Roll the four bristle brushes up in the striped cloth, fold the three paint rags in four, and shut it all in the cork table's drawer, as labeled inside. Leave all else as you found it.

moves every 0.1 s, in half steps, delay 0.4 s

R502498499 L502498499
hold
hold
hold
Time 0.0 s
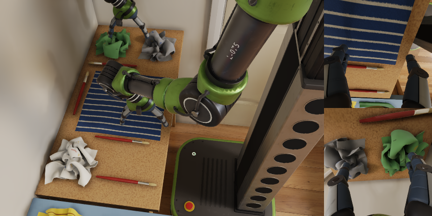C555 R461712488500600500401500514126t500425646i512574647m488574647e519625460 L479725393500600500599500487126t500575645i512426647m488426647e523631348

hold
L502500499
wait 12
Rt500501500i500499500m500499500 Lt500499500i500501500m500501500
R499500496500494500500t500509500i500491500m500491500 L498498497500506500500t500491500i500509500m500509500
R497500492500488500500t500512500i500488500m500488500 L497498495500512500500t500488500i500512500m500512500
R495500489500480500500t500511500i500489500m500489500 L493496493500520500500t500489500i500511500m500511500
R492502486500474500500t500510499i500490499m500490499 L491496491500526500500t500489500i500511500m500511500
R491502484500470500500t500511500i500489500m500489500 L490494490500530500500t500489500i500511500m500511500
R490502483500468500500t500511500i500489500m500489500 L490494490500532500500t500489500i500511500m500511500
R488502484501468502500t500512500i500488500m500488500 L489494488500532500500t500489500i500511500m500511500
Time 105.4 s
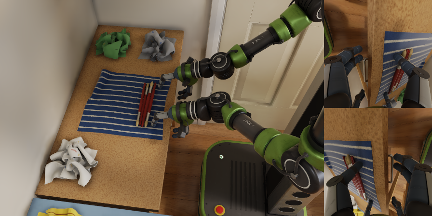C555 R503736434450587507586550488070t500456646i512543646m488543647e615652453 L497736392450586507414450512070t500545645i512457647m488457647e577656321

Rt500501500
hold
Lt500497500
hold
R503502500 L502502499
R504502499 L504502499
R509502499t500502500 L509502499t500497501
R512502499 L510504497t500496501
R514502500 L515502497
R516502498 L517502496t500494500
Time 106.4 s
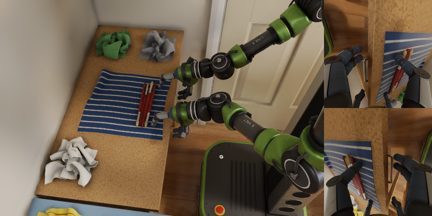C555 R503736434450586507586550488071t500455645i512543646m488543647e615652453 L497737392450586507415449512071t500545645i512457647m488457647e577656321

R516502498t500504500 L518502497t500493500
R515502497 L518504497t500493500
R515502497t500505500 L517504496t500493500
R515502497 L517504496
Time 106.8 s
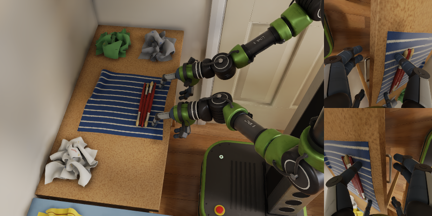C555 R504737434450586507586550488072t500454645i512543646m488543647e615651453 L498737392450586507415449512073t500547646i512457647m488457647e577656320

R518502497t500506500 L517504496t500492500
R518502497 L517504496t500492499
R518502497 L517504496t500491499
R516502498t500507500 L518504495
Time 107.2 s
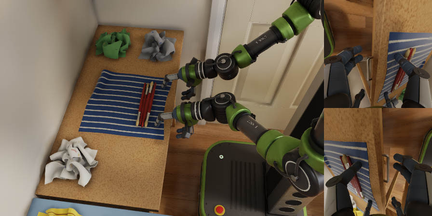C555 R506737434450586507586550488072t500454645i512543646m488543647e616651455 L501737392450586507415449512072t500546646i512457647m488457647e577656319

R516502498 L518504495
R518502497t500508500 L518504495t500491500
R518502497 L518504495
R518504497 L519504496
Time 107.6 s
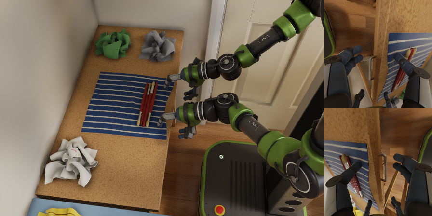C555 R509737434450586507585550488072t500454645i512543646m488543647e617650456 L503737392450586507415449512071t500545645i512457647m488457647e577655318

R518504497 L519504496
R518502497t500508499 L517502496
R518502497 L517502496
R517502500 L517504496t500491500
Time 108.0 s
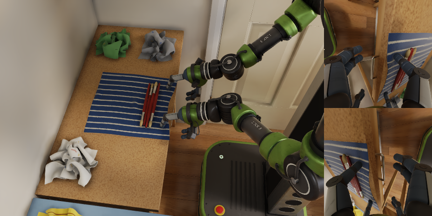C555 R511737433450586507585551488071t500455646i512543646m488543647e618650458 L505737392450586507415449512071t500545645i512457647m488457647e577655317

R516504498t500508500 L517504496
R513504498
L509504496
hold
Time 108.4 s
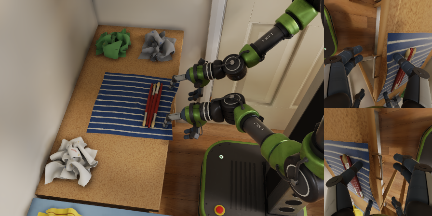C555 R513737433450586507585551488070t500456645i512543646m488543647e619649460 L507736391450586507415449512070t500544645i512457647m488457647e577655315

hold
hold
R503498500499498498500 L503500498
R502492499 L500494497
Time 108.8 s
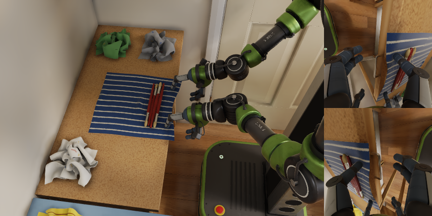C555 R514737433450586507585551488070t500455645i512543646m488543647e619649462 L509736391450586507415449512070t500544645i512457647m488457647e577655315

R497484500499496498500 L497486500500502497500
R492480496499496498500t500506500 L494482502499504496500
R486482490499492498500 L490482510500508497500t500497500
R480486485500490500500t500496500 L484488516499510498500t500504500
R478494483500486500500t500493500 L483494522500512500500t500507500
R477498482500486500500 L483500524500512500500
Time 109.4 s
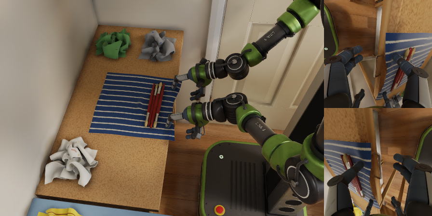C555 R515736433450586506586550489066t500460645i512543646m488543647e620648462 L509736391450586507414450512065t500540646i512457647m488457647e577655314

R481508484 L485508520500510500500t500504500
R484514487500494500500 L489514515
R491518491500496500500 L494518509500504500500
R497516495 L498516504
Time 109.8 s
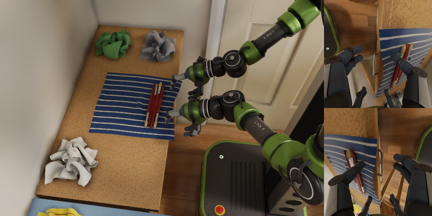C555 R511733431450587503587550494067t500458645i512543646m488543647e621649459 L506733394452587510415451517067t500541645i512457647m488457647e578655315

hold
L502506499
R500502500
hold
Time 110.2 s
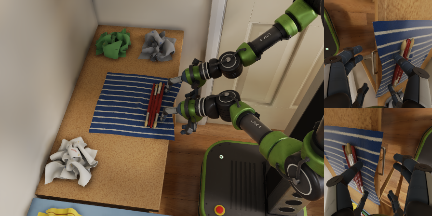C555 R509735429450587502587550497070t500456645i512543646m488543647e619650457 L505735396452587511415451520069t500544645i512457647m488457647e578655317

hold
hold
hold
R499502498
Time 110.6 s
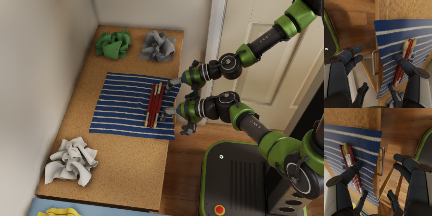C555 R509736429450587501587550497070t500456645i512543646m488543647e618650457 L505736396452587512416450520070t500545645i512457647m488457647e578655317

Rt500500501
R499504498 L500504500
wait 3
Lt500498501
hold
hold
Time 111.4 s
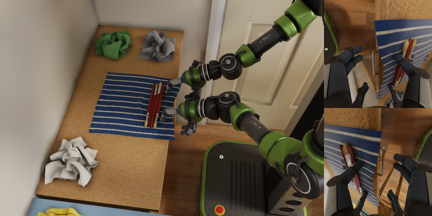C555 R509736428450587501587550497070t500456646i512543646m488543647e618650457 L505736396452587512416450520070t500545645i512457647m488457647e577655317

R500502500
R502504499 L502504499
R504504499 L506504498t500498500
R509504499t500501499 L509504499
R510502497 L513504498
R513502498 L515504497
R516502498t500503500 L515502497t500496500
R516502498t500504500 L517502496t500495500
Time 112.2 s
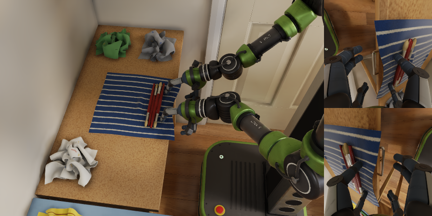C555 R509736428450586501586550497071t500455646i512543646m488543647e618650457 L505736396452587512416450520071t500545646i512457647m488457647e577655317

R516502498 L517504496t500494500
R516502498t500505500 L517504496t500494500
R515502497 L515504497t500493500
R515502497t500505500 L515502497
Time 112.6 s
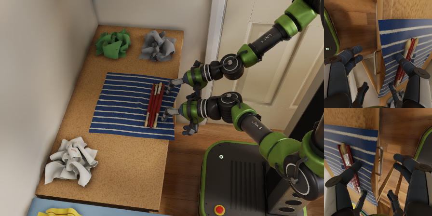C555 R511737428450587501587550497072t500454645i512543646m488543647e618649459 L507736396452587512416450520073t500547646i512457647m488457647e577655316

R513502498t500506500 L515504497t500492499
R513504498t500506501 L514504495
Rt500507501 L512504496t500492499
Lt500492500
